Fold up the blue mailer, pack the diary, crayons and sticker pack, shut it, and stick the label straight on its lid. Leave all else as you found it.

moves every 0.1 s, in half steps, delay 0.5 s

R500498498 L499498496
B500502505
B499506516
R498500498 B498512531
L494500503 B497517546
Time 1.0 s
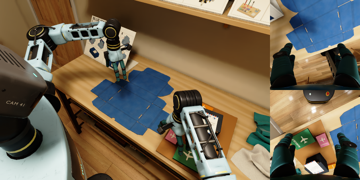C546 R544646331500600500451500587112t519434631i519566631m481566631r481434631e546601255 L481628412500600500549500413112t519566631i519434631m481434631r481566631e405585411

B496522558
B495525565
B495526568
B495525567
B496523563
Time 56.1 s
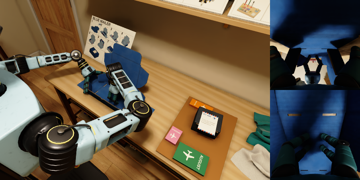C546 R480680410500600500440500420027t519479631i519521631m481521631r481479631e506621338 L447679438557570458560500580112t518591615i519405613m481406613r481595612e349632425

Lt500477514i500514511m500511509r500488510
Li500515510m500511508r500489508
Rm500502500 Lt501482507i500515509m500507504r500495504
L501502496t501478508i500513507m500501501r500502499
Rr500500499 Lt502475507i500516507m500494495r500508494
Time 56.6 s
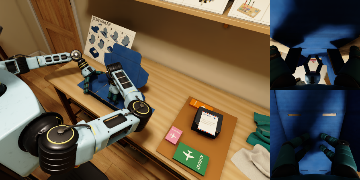C546 R480680409500600500440500420026t519479631i519521631m481521631r481479631e507621338 L447679438557571457560500580112t518585620i519408615m481407615r481592615e349632425

Lt503477506i500516507m500491493r500513489
Lt503480505i500517506m500490491r500512489
hold
hold
Lt498506498i500504502m500504504r500495505
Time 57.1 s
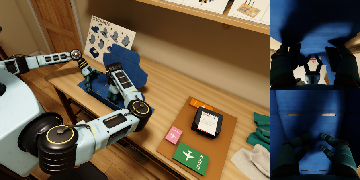C546 R480680409500600500440500420026t519479631i519521631m481521631r481479631e506621338 L447678438557571458560499580112t518565631i519425628m481415621r481585621e348631425

Lt497509496i500506503r500493507
Lt497511495i500508503r500492508
Rr500500501 Lt498509495i500508503
Rm500500501 Lt501500500i500507502m500503502r500498502
R500502500 Lt502494502r500504496
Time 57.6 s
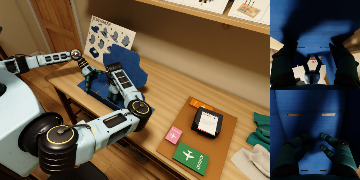C546 R480680409500600500440500420026t519479631i519521631m481522631r481479630e506621338 L447678438557571459560499580112t520563633i519432630m481406613r481597610e348631425

R500484500
R500456500i500501500 Lt501493503i500499500m500499499
R502412498m500499500 Lt502491505i500499500m500498499r500502498
R508382490502500502500i500500499m500499499 Lt502489505m500499500
R541384468505500507500 Lt503488505i500502501r500501499
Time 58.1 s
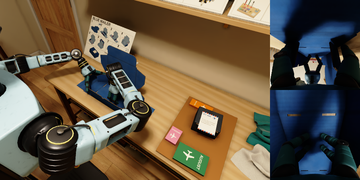C546 R480680409500600500440500420026t519479631i519521631m481522631r481479631e506621338 L446678438556571457560502580112t517572628i519435631m481410617r481591617e349631425

R579406445511500516500 Lt503488504i500503501
R614452424522500533500 Li500505501m500501500
R633494413533500547500
R638526410541500558500
R633548415546500563500 Li500503502r500497503
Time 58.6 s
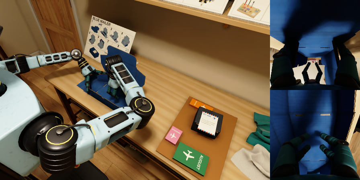C546 R480666409500600501440501420026t519479631i519521631m481521631r481479631e508616338 L447678438556571458560500580112t519566632i519432631m481408616r481595612e349631425

R608580432551500566500 Li500505503
R578600449548502562500 Li500506504
R547580469534504543500 Li500508504m500500501r500499501
R524546486520504521500 Li500510504r500501498
Li500511504r500502498
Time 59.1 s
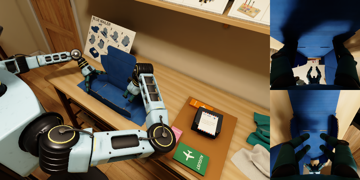C546 R501660396476595518440500420026t519479631i519521631m481521631r481479631e522616310 L447678438557571458560499580112t520564632i519432630m481409616r481595612e348631425

hold
hold
hold
Rt500495502i500505502m500505502r500495501
Rt500475503i500526503m500526503r500475502
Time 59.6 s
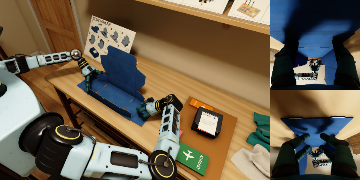C546 R516674386444571543440500420026t519479631i519521631m481521631r481479631e520624292 L447677438557571458560499580112t520563633i519432631m481408616r481593614e348631425

Rt500449495i500550496m500551496r500451496
Rt500442485i500563483m500563483r500438484
Rt500453480i500549481m500549480r500448479
Rt500474484i500531482m500530482
hold
Ri500506495
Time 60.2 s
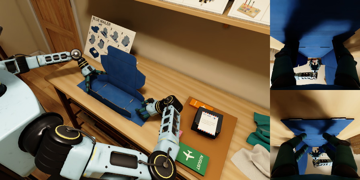C546 R516675386444571543439500420055t519463634i519534634m481534634r481466634e520624292 L447677438557571458560499580112t520563633i519432631m481408616r481595612e349631425

hold
R494504499
R484510503498498500500
R473512509498496500500
R465508519
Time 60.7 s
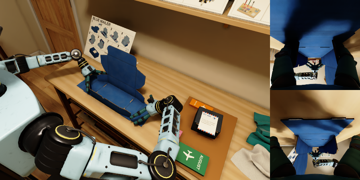C546 R516675386444571543439500420112t519406613i519593614m481593614r481406614e520624292 L447677438557571458560499580112t520563633i519432631m481409616r481595612e349631425

R464502523
R465500523
R475500517
hold
hold
hold
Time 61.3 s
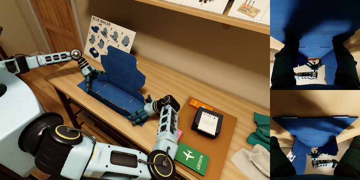C546 R512676388443571542441500419112t519406613i519595613m481593614r481406613e520626293 L447677438557571458560499580112t520563633i519432631m481409616r481595612e349631425

Rt500501501i500498501m500499501r500501501
R498498500t500513509i500486509m500487509r500513509
hold
R498500500t500512508i500487509m500488508r500511506
R498500500t500510506i500488508m500490506r500509504
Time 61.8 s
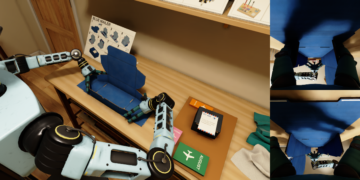C546 R507676391443571541441500419112t519406613i519595613m481593614r481406613e519626295 L447677438557571458560499580112t520563633i519432631m481409616r481595612e349631425

Rt500509505i500489507m500491505r500509505
Rt500515507i500486507m500489506r500511507
Rt500512505i500486505m500487506
Rt500510503i500488503m500488505r500497498
Rt500513501i500490501m500501499
Rt500514501i500486501m500505498
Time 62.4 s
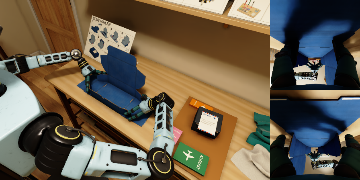C546 R507676391443571542441500419112t519421624i519579624m481580623r481419622e519626295 L447677438557571458560499580112t520563633i519432631m481409616r481595612e349631425

Rt500513500i500487500
Rt500501500i500492501r500501501
Rt500510501i500484502m500483506r500519508
Rt500521500i500467499m500463508r500537511
Rt500531498i500456494m500451505r500548508
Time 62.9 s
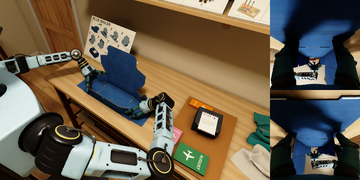C546 R507676391443571542441500419105t519440631i519561631m481567629r481424625e519626295 L447677438557571458560499580112t520563633i519432631m481409616r481595612e349631425

Rt500520498i500468494m500465501r500535503
Rt500485500i500521500m500501496r500505497 Li500500499m500498498r500497503
R498500500t500478501m500515495r500492496 Li500497497m500495495
Rm500519494r500488495 Li500495497
R496500501i500514499m500513495r500492497 Li500499498
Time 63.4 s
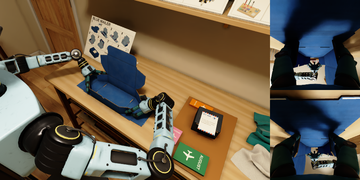C546 R507676391443571542441500419065t519458632i519539633m481558633r481437631e519626295 L447677438557571458560499580112t520563633i519432631m481409616r481595612e349631425

Rm500508497r500495498 Li500503501r500499501
R500500498 L498500500500500500500i500507503
Rm500501500r500499500
Rm500499501r500500501 Lm500504503
Rm500497502r500501501
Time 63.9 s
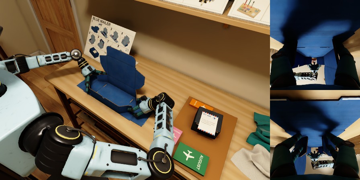C546 R507676391443571542441500419068t519456631i519540632m481544631r481456631e519626295 L447678438557571459560499580112t520563633i519430629m481405613r481593615e348631425

R498498500m500496502r500502501 L497502496m500505504
Rm500495502r500503501 Li500505502
Rm500494502r500504502 L497506496496500503500i500504502
R494498501m500494502 L497512494494500503500
R494498503m500495501r500504501 L497514492
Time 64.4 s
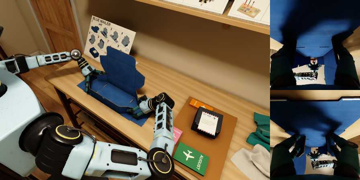C546 R507677391443571542441500419075t519455631i519546631m481552628r481451629e519627295 L447677438557571459560498580112t520561633i519430629m481404612r481592615e348631425

R494498503m500495501 L497514492494500503500
R494500503
R494500503 Li500502501
hold
R496500503
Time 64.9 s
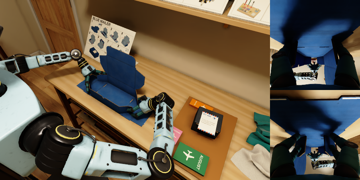C546 R507676391443571542441500419075t519455631i519546631m481548631r481453631e519626295 L447677438557571459560498580112t520561633i519432630m481410616r481592615e348631425

R494500503m500499500
hold
R494500503m500500499
hold
R493498505m500501500
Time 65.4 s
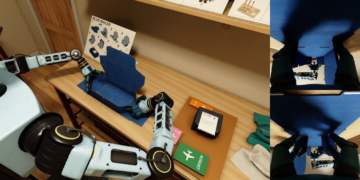C546 R506676392443571542441500419075t519455631i519546631m481544632r481455631e519627296 L447678438557571458560499580112t520562633i519433631m481410616r481592615e348631425

R487498508m500501500
R480498512m500501500
R474500515m500501500
R471500519r500500501
R469500522r500499500
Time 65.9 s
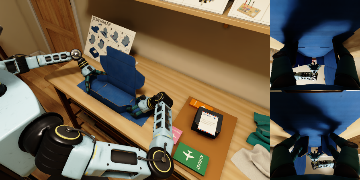C546 R506676392443571542441500419075t519455631i519546631m481544631r481455631e519627296 L447678438557571458560499580112t520562633i519433630m481410616r481592615e348631425

R467500522
R465500523m500501500
R465500523
R465500523
R467500522
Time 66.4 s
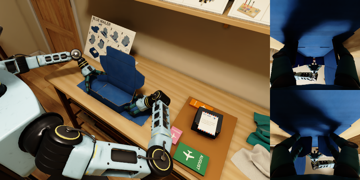C546 R502676395443571542441500419075t519455631i519546631m481545631r481456631e519627297 L447678438557571458560499580112t520562633i519432630m481410616r481592615e348631425

R473500519r500499500
R477500516
R480500514
R483500509
hold
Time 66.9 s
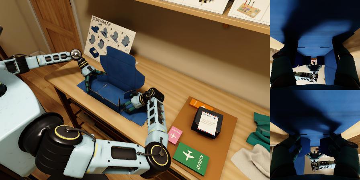C546 R496676399443571542441500419075t519455631i519546631m481546631r481455631e518629301 L447678438557571458560499580112t520562633i519432630m481410616r481592615e348631425

Rm500501501
R498500500
hold
hold
Rr500498500
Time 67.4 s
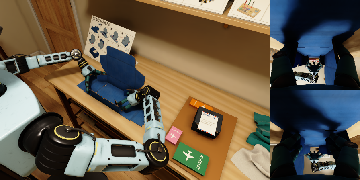C546 R491676403443571542441500419075t519455631i519546631m481545631r481455631e517630304 L447678438557571458560499580112t520562633i519432630m481410616r481592615e348631425

hold
R500500502m500500499
hold
hold
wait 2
Rm500501500
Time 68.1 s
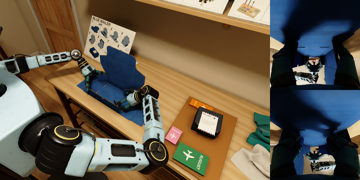C546 R491676403443571542441500419075t519455631i519546631m481546632r481455631e517630304 L447678438557571458560499580112t520562633i519432630m481410616r481592615e348631425

hold
Rm500502500
Rr500498499
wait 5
Rr500499500
hold
Rr500499501
hold
Rm500502500
hold
hold
hold
hold
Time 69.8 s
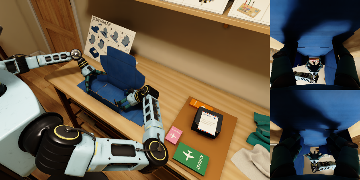C546 R491676403443571542441500419075t519455631i519546631m481545631r481454631e517630305 L447678438557571458560499580112t520562633i519432630m481410616r481592615e348631425

hold
hold
hold
hold
hold
Rr500500499
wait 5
R510500490t500511500i500488500m500489500r500513500
R523498482m500488500
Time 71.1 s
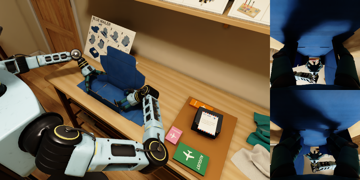C546 R491676403443571542441500419075t519455631i519546631m481546631r481455631e517630305 L447678438557571458560499580112t520562633i519432630m481410616r481592615e348631425

R541498468t500511500i500488500m500488500r500513501
R556496459t500512500i500488500m500488500r500512500
R570492449t500512500i500488500m500488500r500512500
R577488443498504502500t500512500i500488500m500488500r500512500
R566488449484520511500t500513500i500487500m500487500r500512500
R552492460468538524500t500503499i500495499m500495499r500504499
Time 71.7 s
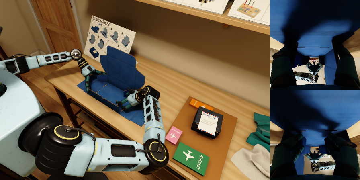C546 R492676403443571542441500419065t519460631i519541631m481541631r481461631e517629303 L447678438557571458560499580112t520562633i519432630m481410616r481592615e348631425

R539494470457552534500t500512496i500482494m500482494r500517494
R534494474452558537500t500504499i500495499m500495499r500504499
R532496476450560538500t500512496i500484494m500484494r500516494
R532494476448560538500t500498502i500503503m500503503r500496503
R532496476450560540500t500503499i500494498m500494498r500506498
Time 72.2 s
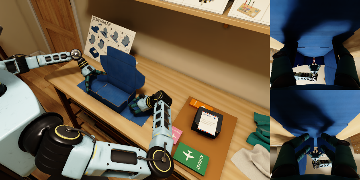C546 R506675392443571542438497422025t519480632i519521631m481521631r481480631e519626295 L447678438557571458560499580112t520562633i519432630m481410616r481592615e348631425

R534494476450562540500t500495502i500507503m500506503r500493503
R534496476450562540500m500505502
R534496476450562538500t500496502
R532496474447560534500
R534498474445558524500
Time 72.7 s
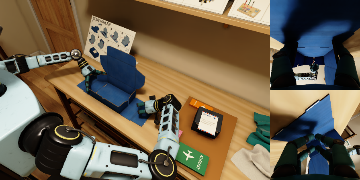C546 R514673386442570542419457460000t519491629i519507628m481508628r481493628e520623292 L447678438557571458560499580112t520562633i519432630m481410616r481592615e348631425

R530506476446546496500
R527514479448530471500
R518510487463514466500
hold
R504500497
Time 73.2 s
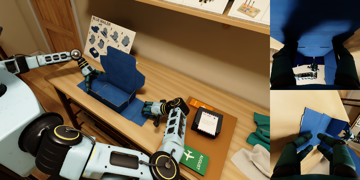C546 R521673381442569543430431516012t519486631i519513630m481513631r481487630e521621289 L447678438557571458560499580112t520562633i519432630m481410616r481592615e348631425

hold
hold
hold
R494514503492500491500
R491528506487500482500
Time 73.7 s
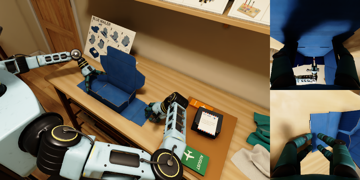C546 R527675377459586530431449551012t519486631i519514631m481514631r481486631e523616290 L447678438557571458560499580112t520562633i519432630m481410616r481592615e348631425

R487530508486500480500
R487524508489500484500
R485514509
R483508509
R483504509
R487504506
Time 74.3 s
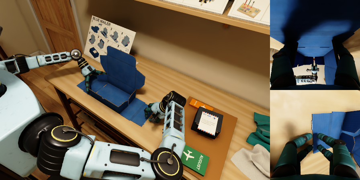C546 R527676377462588528429453552012t519486631i519514631m481514631r481486631e523616291 L447678438557571458560499580112t520562633i519432630m481410616r481592615e348631425

Rr500499501
hold
Rt500499501
R496504501503500506500
R498502500514498520500t500499501
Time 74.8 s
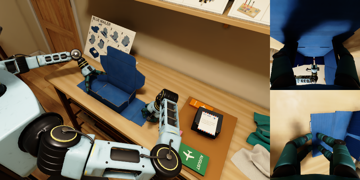C546 R524680379470593522425462555011t519487631i519514631m481514631r481486631e523617293 L447678438557571458560499580112t520562633i519432630m481410616r481592615e348631425

R502500498524498534500
R503498495533500547500t500499500
R505496495536500552500
R505494495538500554500
R504490497540500552500
R502492498531502539500t500501500r500503500
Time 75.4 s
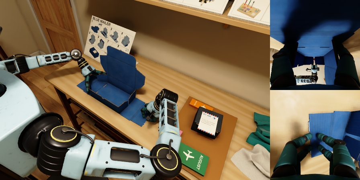C546 R523679379467591524426459554012t519486631i519514631m481514631r481486631e523617293 L447678438557571458560499580112t520562633i519432630m481410616r481592615e349631425

R498490500521502525500t500503499r500504499
R494486503516500521500r500505499
R491478506519500525500t500504499r500506498
R486470511521500527500t500504499r500506498
R478462514519500525500t500504499r500507498
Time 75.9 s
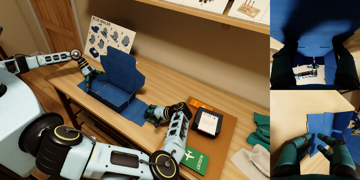C546 R524678378441570541444429541014t519484632i519514631m481514631r481483632e521622291 L447678438557571458560499580112t520562633i519432630m481410616r481592615e348631425

R473462519516500521500 Lr500501499
R467466522514498520500 Lm500501501r500504496
R468474524511498516500 Lm500504504
R469482522511498514500t500496502r500499502 Lm500505505
R477490516t500494503r500496503 Lm500505505r500499500
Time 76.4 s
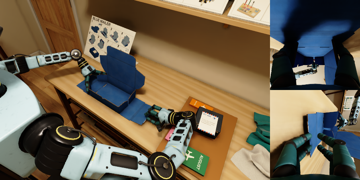C546 R525674378429548552462412528013t519485631i519514631m481514631r481484631e519626291 L447678438557571459560499580112t520562633i519432630m481410616r481592615e348631425

R487498508503500504500t500493503r500494503 Lm500502502r500498502
R509504492497500496500t500491503r500493503 Lm500499499r500495504
R529514479492500487500t500490503r500492503
R541538470484500479500t500490504r500491503
R545560467481500471500t500492503r500493502
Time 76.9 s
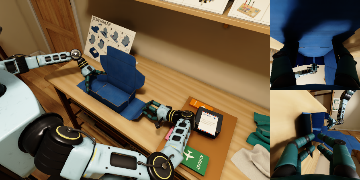C546 R520667381423534555473406520006t519492629i519514631m481514631r481492629e519627292 L447678438557571459560499580112t520562633i519432630m481411618r481595612e348631425

R532552476484502477500r500498500
R518530487t500502499r500501499
Rt500505498r500502499
Rr500502499
R500500500500500498500
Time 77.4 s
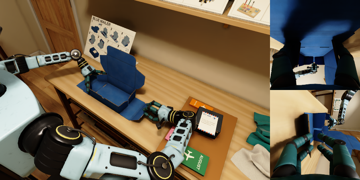C546 R523668379425539553469408523013t519485631i519514631m481514631r481486632e519626292 L447678438557571459560499580112t520562633i519432630m481411618r481590616e348631425

R500500500
R502498498497500496500t500496500i500505501m500505500r500495500
R505496493495500493500r500495500
R498500498494500491500r500496500
R480508512i500502500
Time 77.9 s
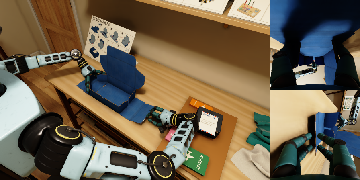C546 R527675376430550551460413529013t519485631i519514631m481514631r481485631e519626292 L447678438557571458559499580112t520562633i519432630m481411618r481590616e348631425

R466514524
R455510533
R461504530
hold
hold
